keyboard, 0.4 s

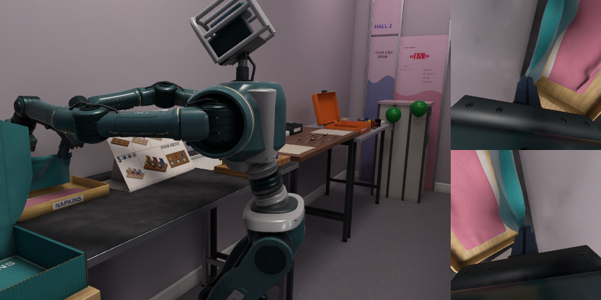R -579 280 1356, -48 82 31, -69 -57 44, 2. L -676 265 1212, -48 82 32, 69 58 -44, 2. Base. Camera 1263, 0 19 98, 100 0 0

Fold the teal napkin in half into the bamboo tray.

R> d5 f10 s4 l1 x2 L> d5 f11 s4 l1 x2
